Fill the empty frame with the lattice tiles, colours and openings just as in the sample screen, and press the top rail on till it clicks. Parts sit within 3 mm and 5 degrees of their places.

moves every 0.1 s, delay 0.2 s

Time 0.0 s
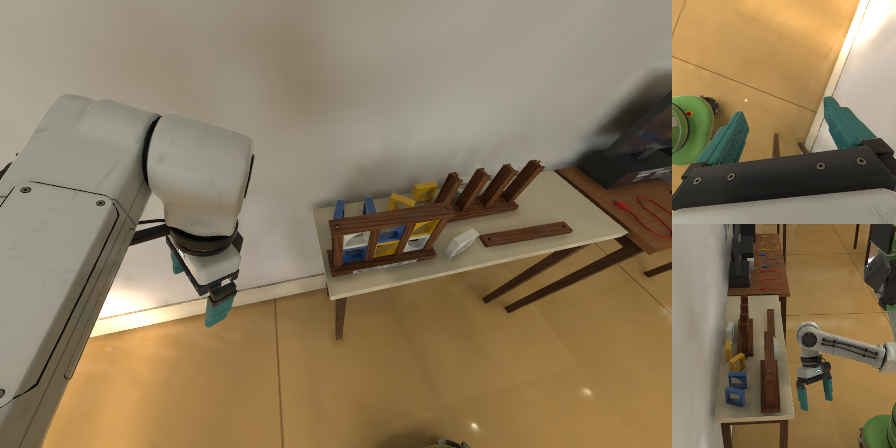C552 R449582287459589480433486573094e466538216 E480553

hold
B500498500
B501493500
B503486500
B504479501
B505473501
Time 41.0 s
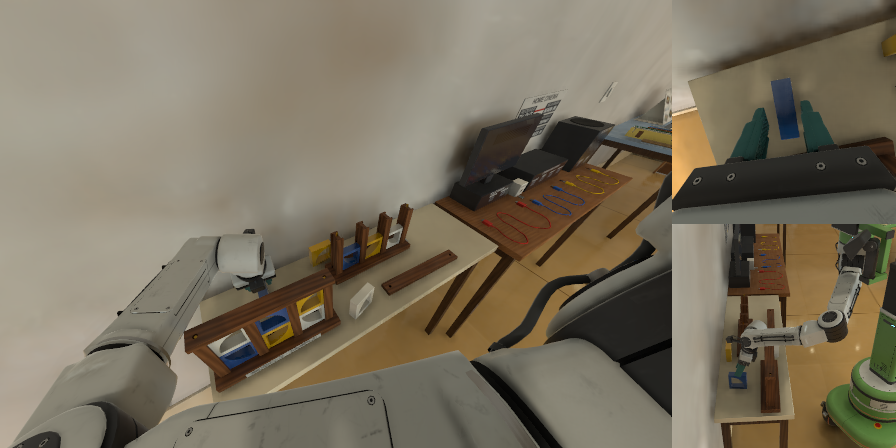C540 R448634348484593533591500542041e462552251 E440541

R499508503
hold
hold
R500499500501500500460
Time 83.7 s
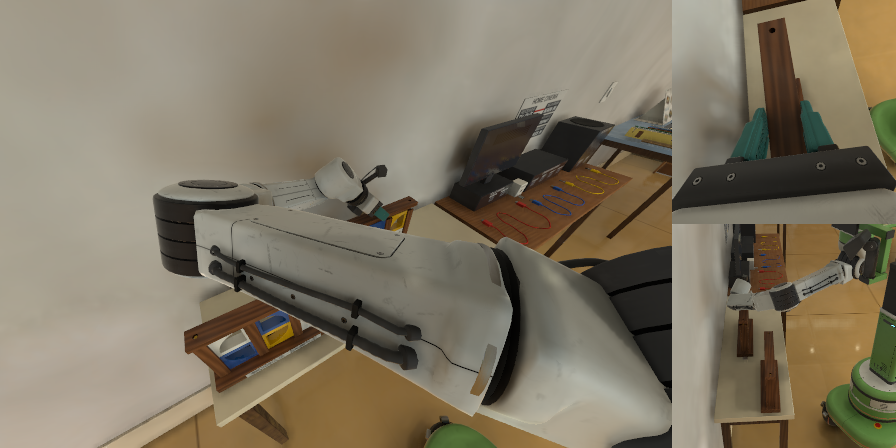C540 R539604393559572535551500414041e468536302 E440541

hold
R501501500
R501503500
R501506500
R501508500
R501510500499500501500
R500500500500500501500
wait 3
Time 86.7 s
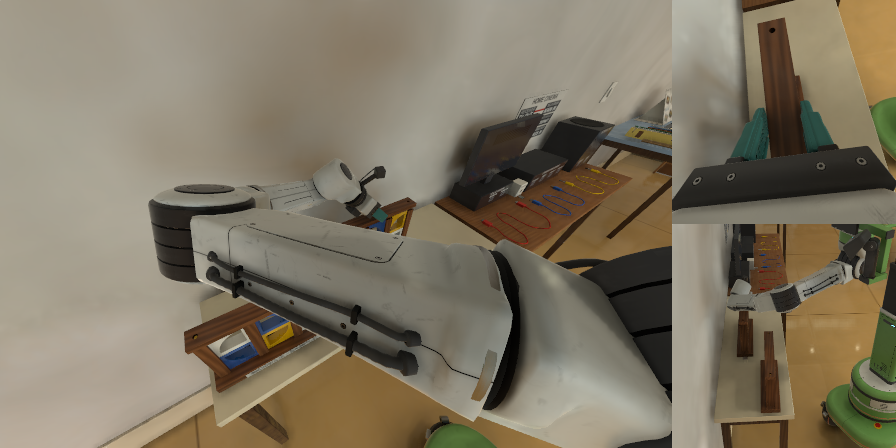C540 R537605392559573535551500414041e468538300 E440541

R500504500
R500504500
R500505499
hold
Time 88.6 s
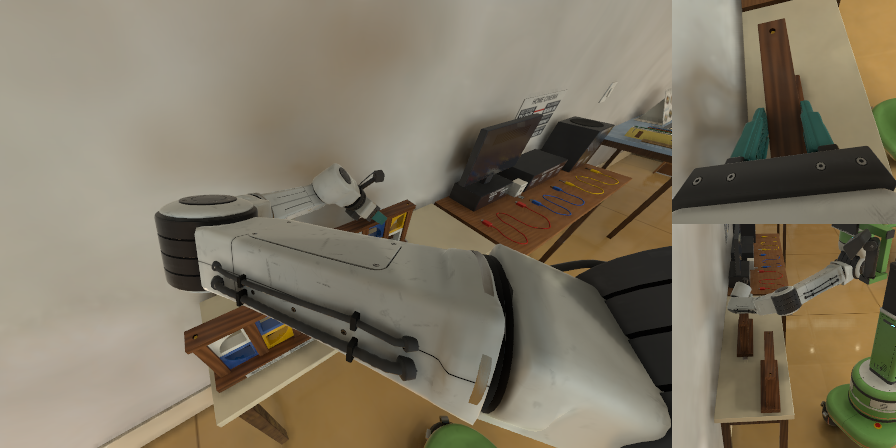C540 R537607392560572535551500414041e468540300 E440541

R499503499
R500500499
R500498500
R500497500
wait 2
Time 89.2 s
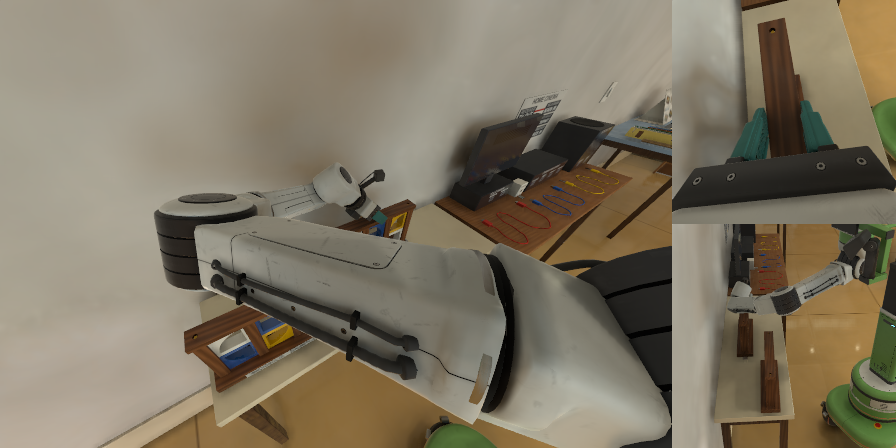C540 R537606392559573535551500414041e468539300 E440541

R499498499
R499500499500500500517
hold
hold
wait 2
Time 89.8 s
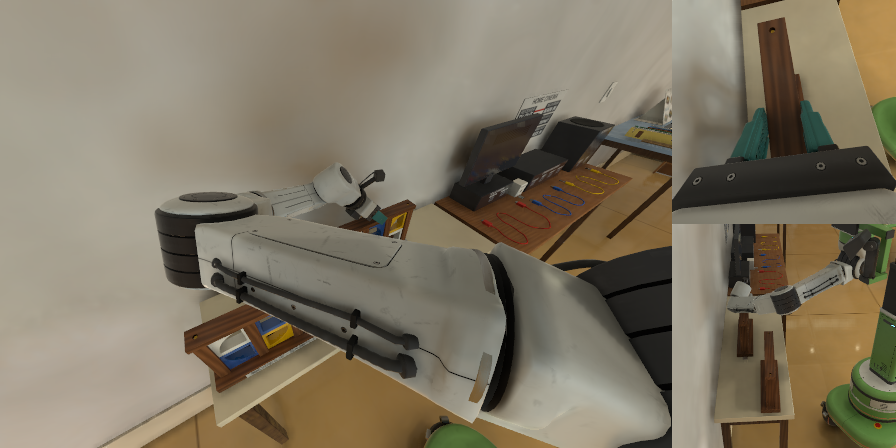C540 R537607392559573535551500414048e468539300 E440541

hold
R501499500
R499492499
R498482498
R496469494e494476492
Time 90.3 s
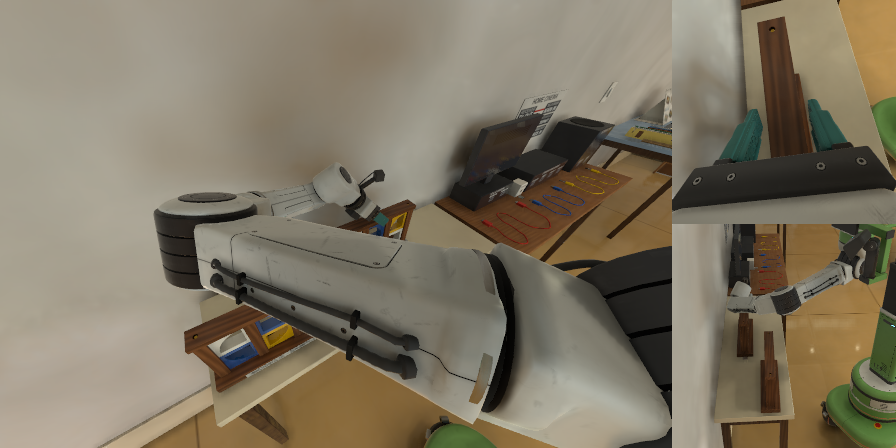C540 R537606392559573535551500414058e468539300 E440541

R497460489500500500506e493469490
R499456482e491466483
R503458476500500500510
R505461473
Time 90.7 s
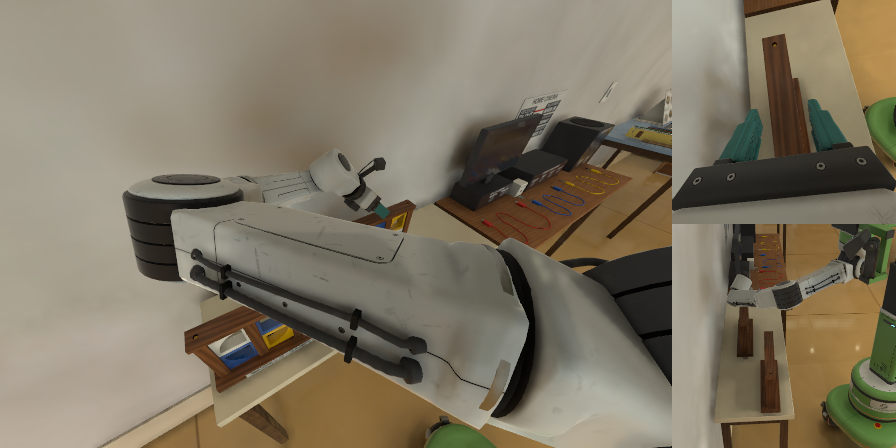C540 R536594389559573535551500414058e465528295 E440541

R506464474500501500509
R505472479
R504481485
R502490492
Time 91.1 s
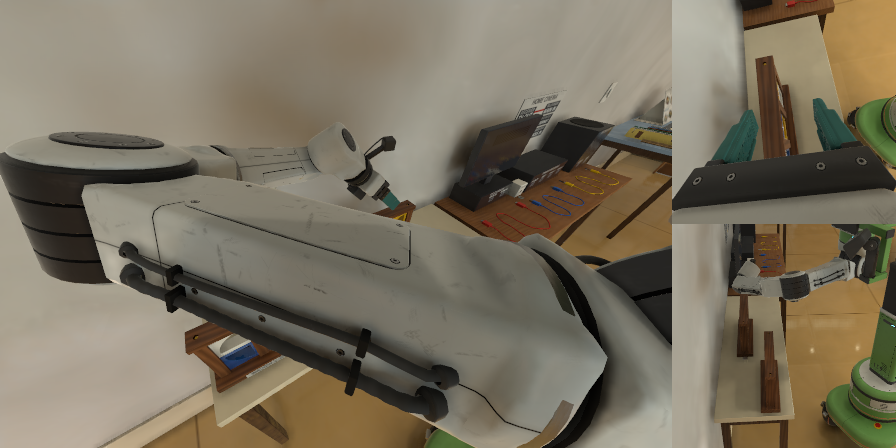C540 R538577377559573535551501414070e462517286 E440541

hold
hold
hold
hold
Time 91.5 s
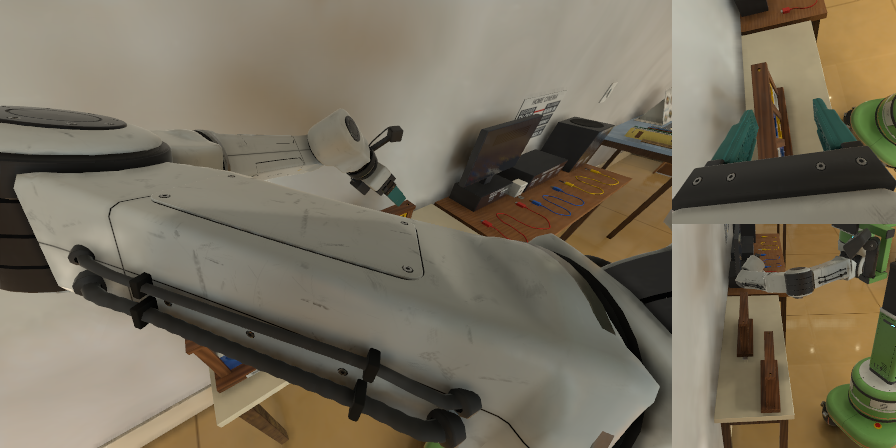C540 R538574375559573535550500414070e462515285 E440541

hold
hold
hold
hold
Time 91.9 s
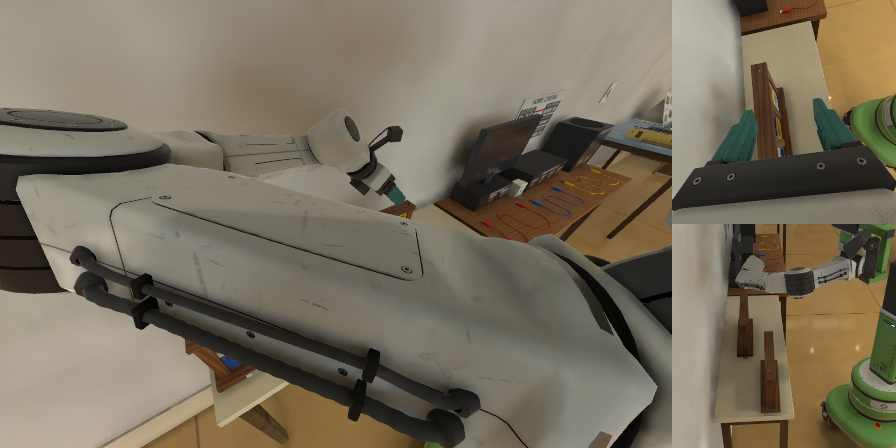C540 R538574375559573535550500414070e462515285 E440541

hold
hold
hold
hold
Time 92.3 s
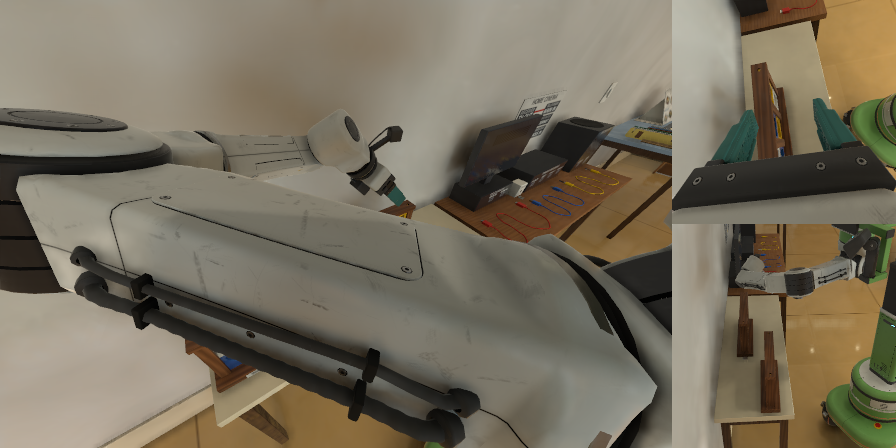C540 R538574375559573535550500414070e462515285 E440541

done
